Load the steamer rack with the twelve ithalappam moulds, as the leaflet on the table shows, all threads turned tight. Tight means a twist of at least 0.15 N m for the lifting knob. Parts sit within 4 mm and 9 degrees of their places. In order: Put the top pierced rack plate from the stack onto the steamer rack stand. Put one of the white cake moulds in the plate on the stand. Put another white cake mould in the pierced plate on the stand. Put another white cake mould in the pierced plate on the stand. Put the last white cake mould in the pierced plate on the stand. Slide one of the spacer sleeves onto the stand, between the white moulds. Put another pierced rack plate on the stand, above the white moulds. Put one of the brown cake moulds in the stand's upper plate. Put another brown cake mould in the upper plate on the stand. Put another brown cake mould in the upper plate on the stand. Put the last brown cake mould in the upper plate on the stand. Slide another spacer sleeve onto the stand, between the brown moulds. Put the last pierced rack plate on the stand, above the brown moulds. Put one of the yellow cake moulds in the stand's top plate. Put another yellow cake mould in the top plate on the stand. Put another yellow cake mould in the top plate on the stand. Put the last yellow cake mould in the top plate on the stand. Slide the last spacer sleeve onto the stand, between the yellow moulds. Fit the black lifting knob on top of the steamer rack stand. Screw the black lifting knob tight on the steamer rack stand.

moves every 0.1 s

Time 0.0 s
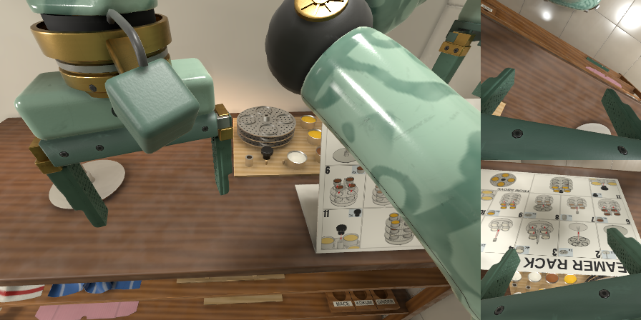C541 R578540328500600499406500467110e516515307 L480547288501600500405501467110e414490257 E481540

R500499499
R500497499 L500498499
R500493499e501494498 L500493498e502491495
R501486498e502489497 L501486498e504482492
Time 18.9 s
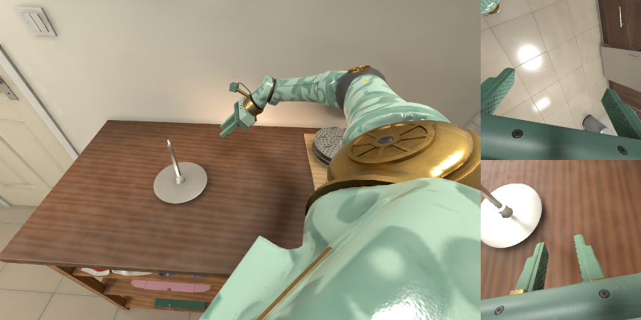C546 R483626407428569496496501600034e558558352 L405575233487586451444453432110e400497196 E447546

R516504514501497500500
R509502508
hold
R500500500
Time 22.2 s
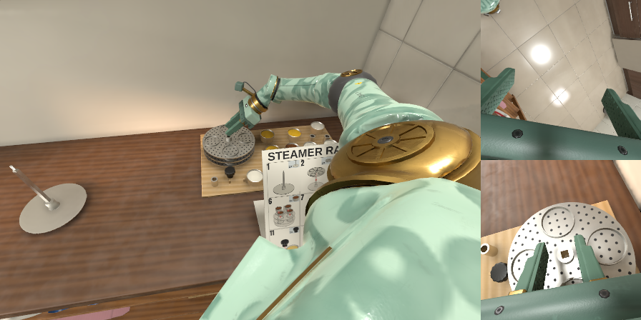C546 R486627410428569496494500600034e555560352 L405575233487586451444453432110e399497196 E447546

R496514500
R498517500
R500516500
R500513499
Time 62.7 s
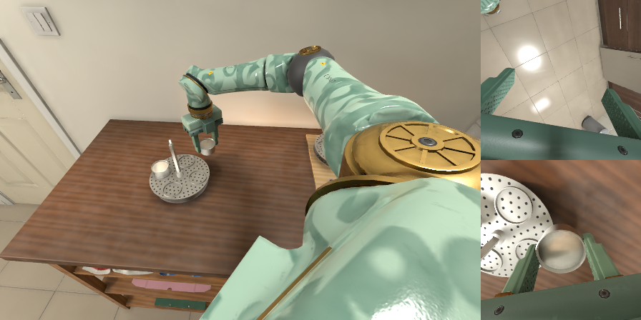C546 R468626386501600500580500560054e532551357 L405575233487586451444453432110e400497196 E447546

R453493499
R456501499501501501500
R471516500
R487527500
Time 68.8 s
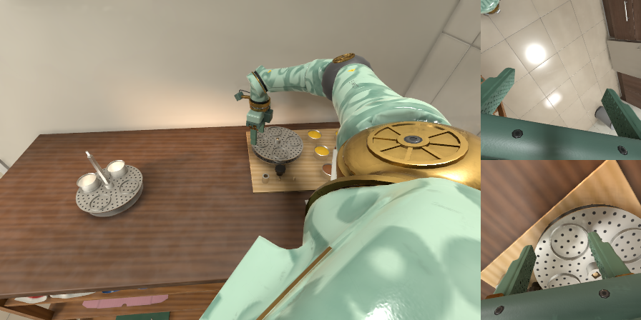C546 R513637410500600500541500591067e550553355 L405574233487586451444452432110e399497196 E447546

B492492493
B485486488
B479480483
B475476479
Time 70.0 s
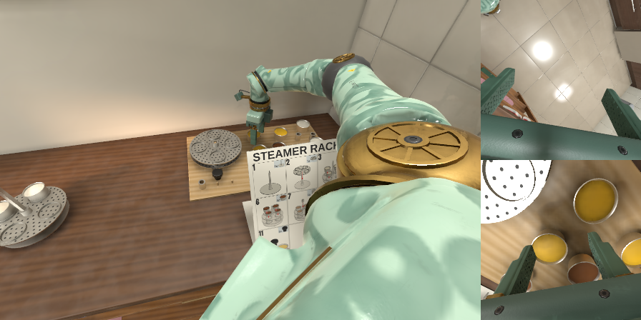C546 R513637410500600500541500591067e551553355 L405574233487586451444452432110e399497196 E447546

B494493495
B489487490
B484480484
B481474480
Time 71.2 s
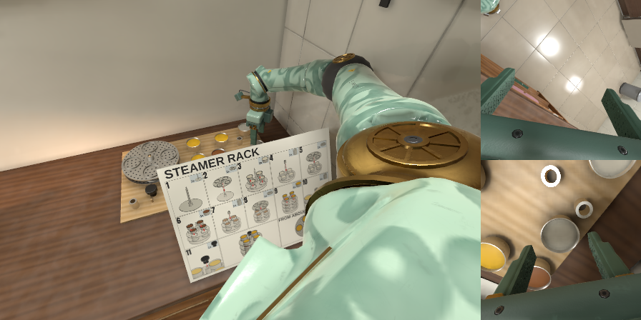C546 R513637410500600500541500591067e550553354 L405575233487586451444452432110e399497196 E447546

hold
hold
hold
hold
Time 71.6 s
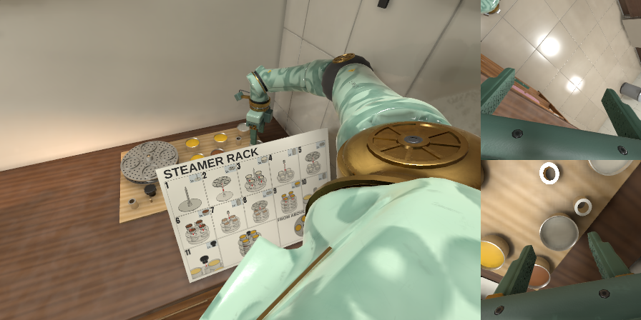C546 R514636410500600500541500591067e551553355 L405575233487586451444453432110e400497196 E447546

hold
hold
hold
R498505499
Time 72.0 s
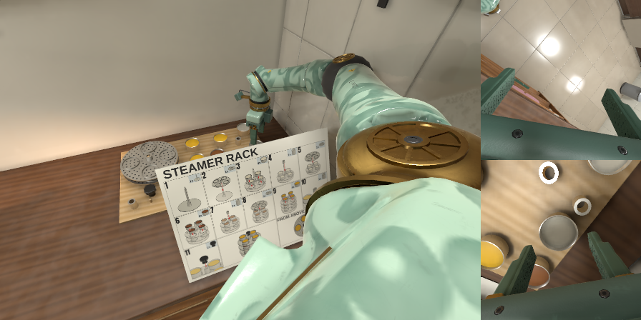C546 R514636410500600500541500591067e551553355 L405575233487586451444453432110e400497196 E447546

R497512498
R498519498
R499522499
R499521500
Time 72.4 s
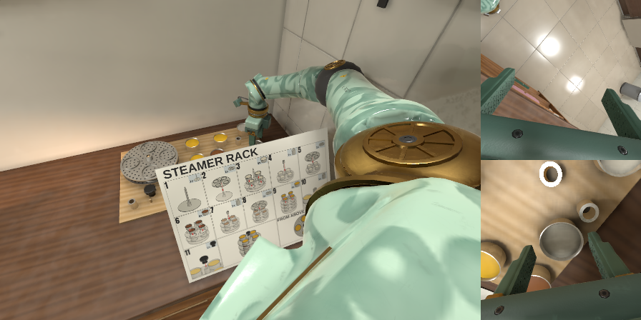C546 R513644410500600500541500591067e548557355 L405575233487586451444453432110e400497196 E447546

R500517500
R500510500
hold
hold
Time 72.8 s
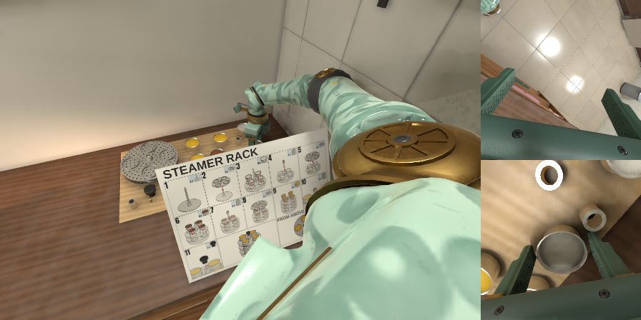C546 R512649410500600500541500591067e545560354 L405575233487586451444453432110e400497196 E447546

hold
hold
R501499500
hold
R501499500
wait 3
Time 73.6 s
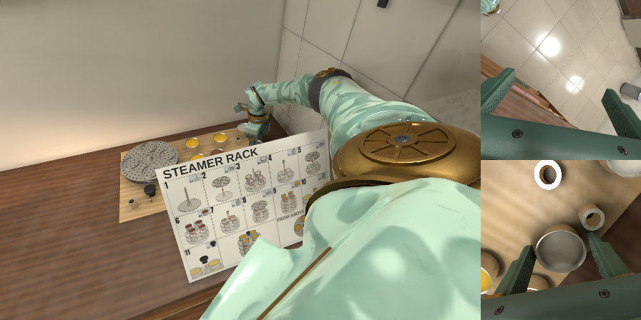C546 R513649410500600500541500591067e545560354 L405575233487586451444453432110e400497196 E447546

R500500499500500500484
hold
hold
R501500500500500500494
R499496499
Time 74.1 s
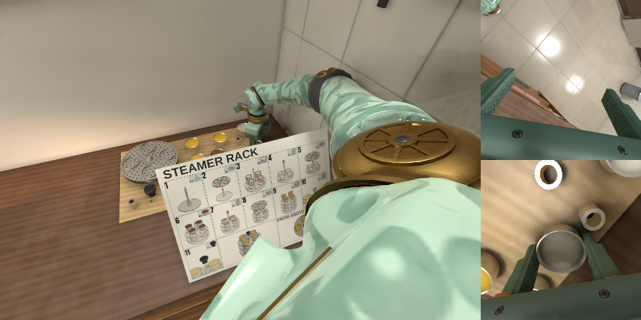C546 R513649410500600500541500591054e545560354 L405575233487586451444453432110e400497196 E447546

R497490497500501500500
R490485491500503500500
R480485483500504500500
R471485476500506500500
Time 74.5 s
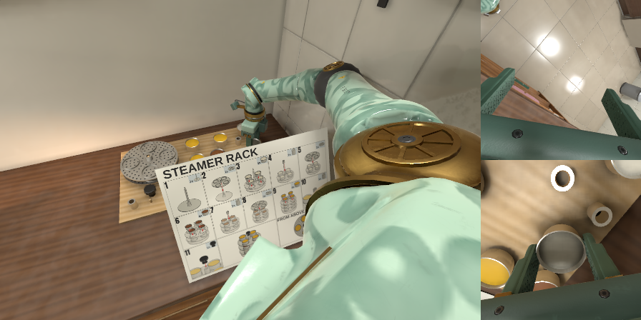C546 R508644406500600500544500590054e548556355 L405575233487586451444453432110e400497196 E447546

R464487471500508500500
R460488468499509500500
R458489467499508500500
R459490467500508500500
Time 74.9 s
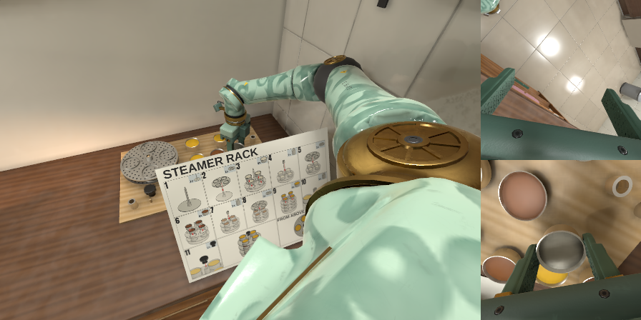C546 R492639394500600500555500584054e547554355 L405575233487586451444453432110e400497196 E447546

R459491467500509500500
R459492467500509500500
R459491467500509500500
R459491467500508500500
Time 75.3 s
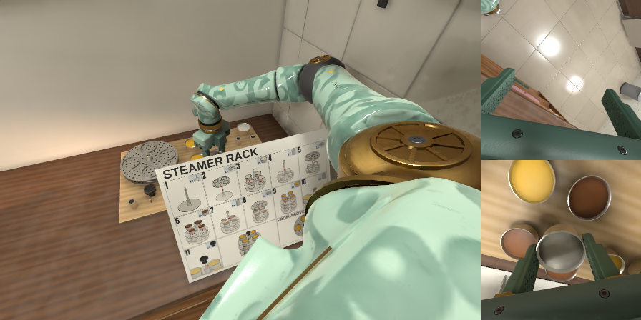C546 R477636381500600500564500577054e539554356 L405575233487586451444453432110e400497196 E447546

R459491467500508500500
R458491466500509500500e468499499
R458491467500509500500
R461492469500508500500
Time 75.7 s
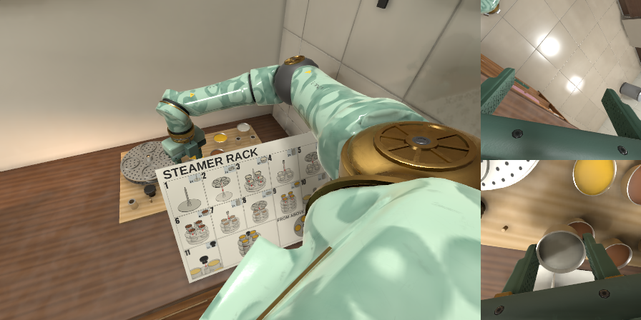C546 R457632366500600500574500567054e526555356 L405575233487586451444453432110e400497196 E447546

R466493472500507501500
R472493478500506501500
R479494483500504500500
R487496489500502500500
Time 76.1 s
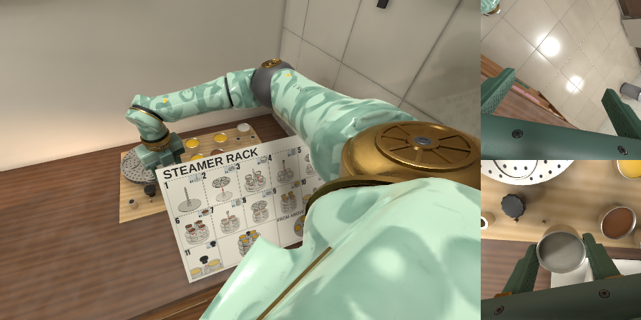C546 R445629356500600500580500560054e515555354 L405575233487586451444453432110e400497196 E447546

hold
hold
R501500500
hold
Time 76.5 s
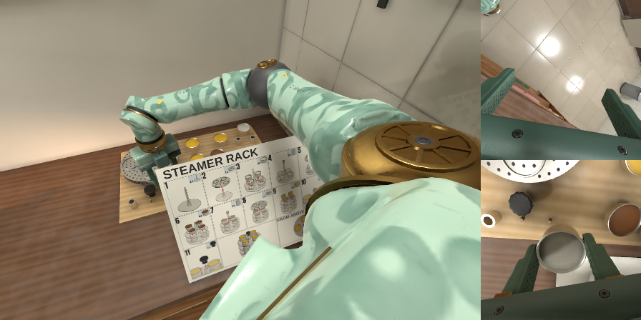C546 R444629355500600500580500560054e514555353 L405575233487586451444453432110e400497196 E447546

hold
hold
B503504503
R501499500500501500500 B507510508
B513517513
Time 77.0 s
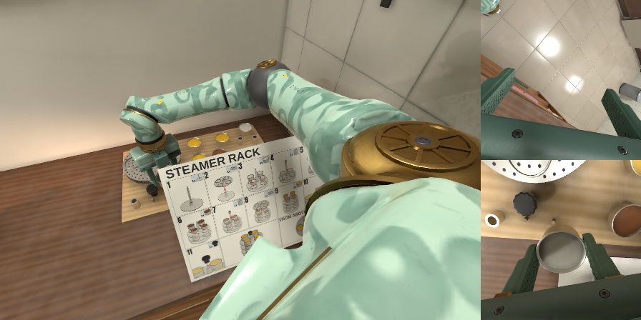C546 R443629355500600500580501559054e513555353 L405575233487586451444452432110e399497196 E447546

B517523518
B520528521
R499499499 B522531523
B523532524
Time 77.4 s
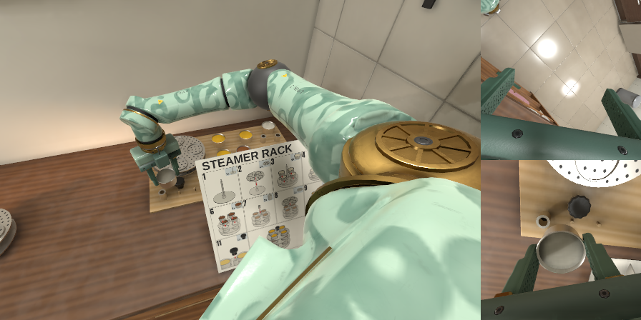C546 R444629355500600500581500559054e511555353 L405575233487586451444453432110e398497195 E447546

B523531524
B521528521
B517523517
B512517513
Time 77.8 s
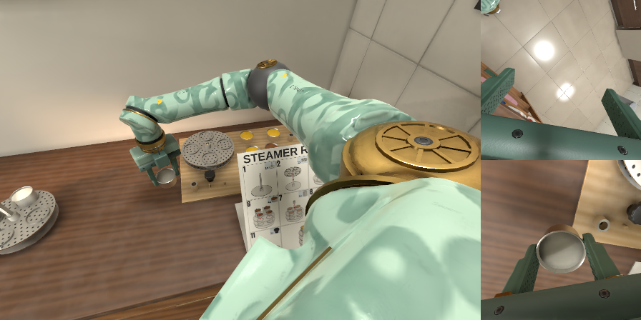C546 R444629355500600500581500559054e515555354 L405575233487586451444453432110e400497196 E447546

B507510508
B503504504
B505505504
B509509507
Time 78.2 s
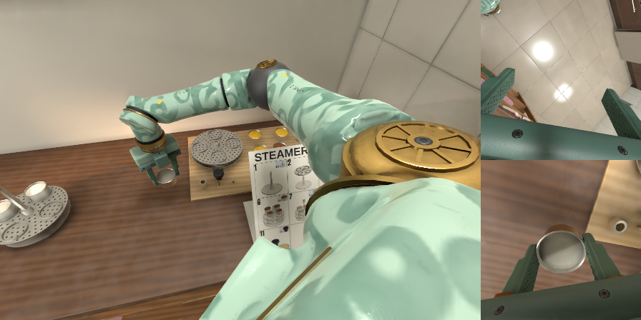C546 R443629355500600500581500559054e513555353 L405575233487586451444453432110e399497196 E447546

B514514512
B518518516
B521522519
B523524520
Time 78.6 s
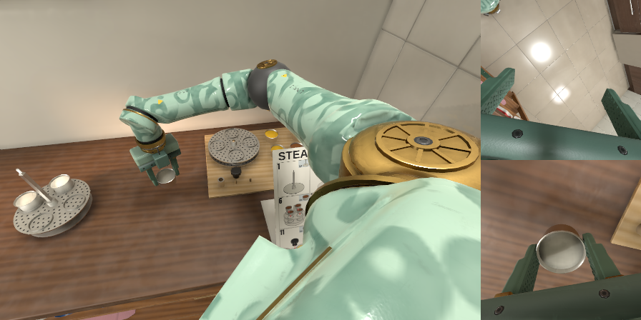C546 R444629355500600500581500559054e514555353 L405575233487586451444453432110e400497196 E447546

B524525521
B524525521
B523523520
B520520517
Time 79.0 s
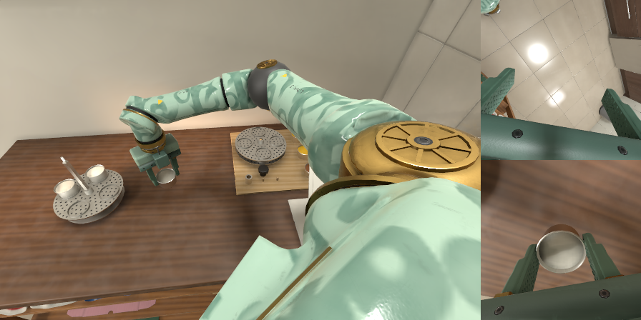C546 R444629355500600500581500559054e512555353 L405575233487586451444453432110e398497195 E447546

B516517514
B512512510
B507507506
B503503503
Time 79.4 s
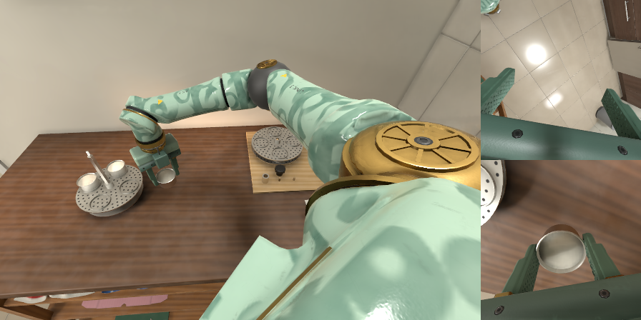C546 R444629355500600500581500559054e515555354 L405575233487586451444453432110e400497196 E447546

B504504503
B508506506
B513510510
B517513514
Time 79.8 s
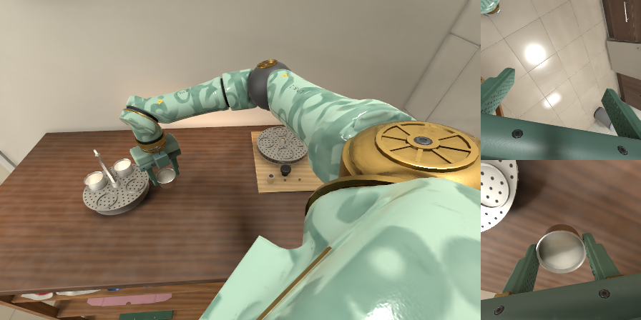C546 R444629355500600500581500559054e514555353 L405575233487586451444453432110e399497196 E447546

B521516516
B523518518
B524519519
B525519519
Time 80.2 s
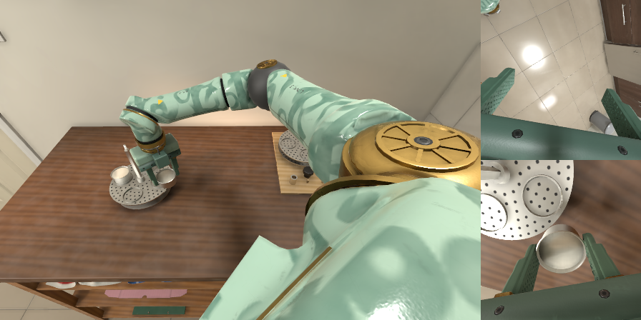C546 R444629355500600500581500559054e511555353 L405575233487586451444453432110e398497195 E447546

B524519519
B523518518
B520516516
B517513513
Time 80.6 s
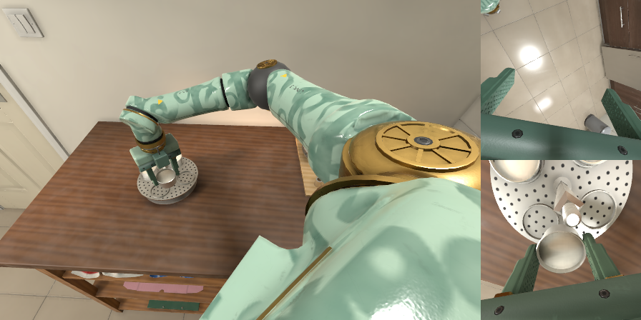C546 R444629355500600500581500559054e512555353 L405575233487586451444453432110e399497196 E447546

B513510510
B508506506
hold
hold
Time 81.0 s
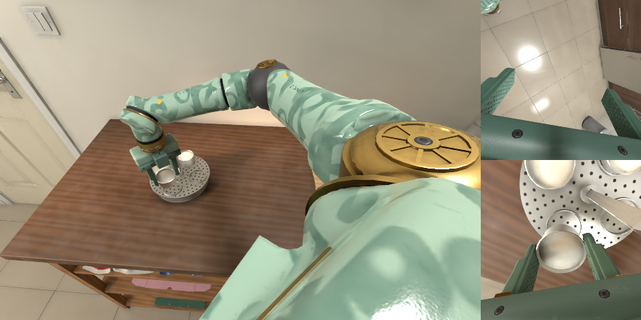C546 R444629355500600500581500559054e515555353 L405575233487586451444453432110e400497196 E447546

R502500500
R501505502
R501511503
R502516503
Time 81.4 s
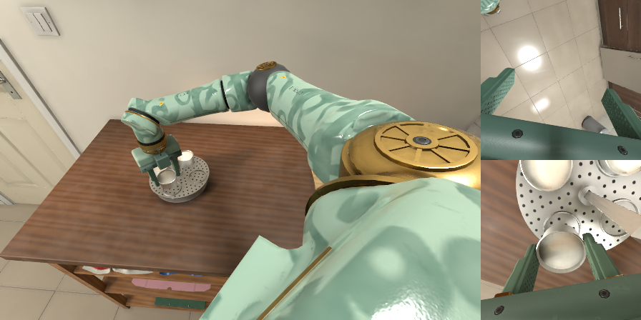C546 R444631356500600500581500559054e514557353 L405575233487586451444453432110e400497196 E447546

R503518502
R502517501
R500513500
R500507500
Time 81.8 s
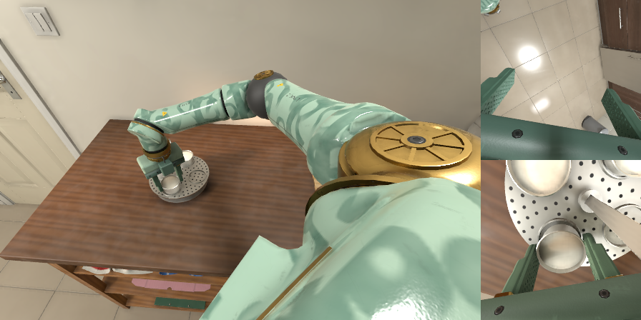C546 R445639356500600499581500559054e513560352 L405575233487586451444453432110e400497196 E447546

R500502500
hold
hold
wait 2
R500499499
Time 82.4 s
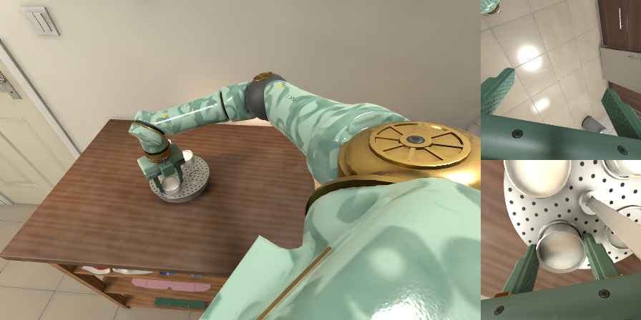C546 R445639356500600500581500559054e513561352 L405575233487586451444453432110e400497196 E447546

R499499499
hold
hold
hold
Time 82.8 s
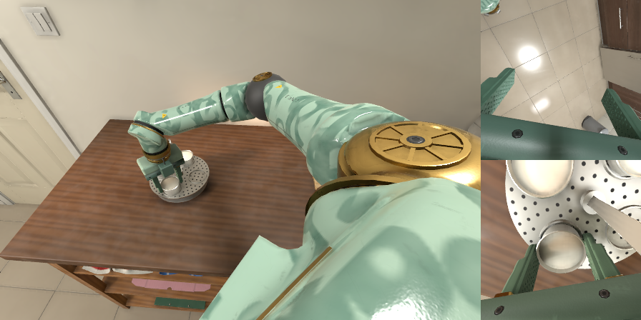C546 R444639356500600500581500559054e513561352 L405575233487586451444453432110e400497196 E447546

R500500500500500500512
hold
hold
hold
R501495499
